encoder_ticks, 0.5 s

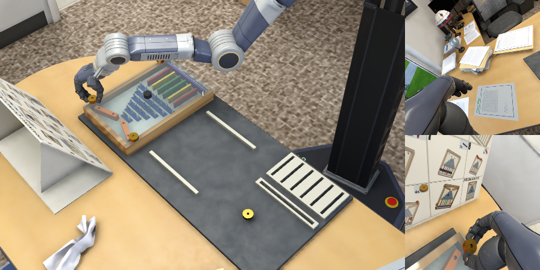R joints 44 45 0 53 -21 -68 36, 478 -655 69, 0 1 -100, 22 -97 -1, 19, tips 14 30 124, 24 64 125, 7 64 125, -10 42 56, -22 41 51. L joints 74 82 -32 115 83 -115 29, 371 333 414, 0 0 -100, -100 0 0, 96, tips 15 12 123, 21 -106 124, 4 -106 125, -13 -107 122, -28 -104 102. Torso joints 555. Base. Camera 1179 297 1189, -52 -40 -76, -58 82 -4
2544,2559,2050,2657,1814,1277,2458,19,14,30,124,24,64,125,7,64,125,-10,42,56,-22,41,51,2888,2977,1681,3359,2993,735,2375,96,15,12,123,21,-106,124,4,-106,125,-13,-107,122,-28,-104,102,555,0,0,2048

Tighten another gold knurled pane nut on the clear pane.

2476,2700,2069,2416,1621,1138,2933,23,14,27,124,24,66,125,6,66,125,-9,42,56,-21,41,52,2889,2977,1683,3360,2995,735,2375,96,15,12,123,21,-106,124,4,-106,125,-13,-107,122,-28,-104,102,555,0,0,2048
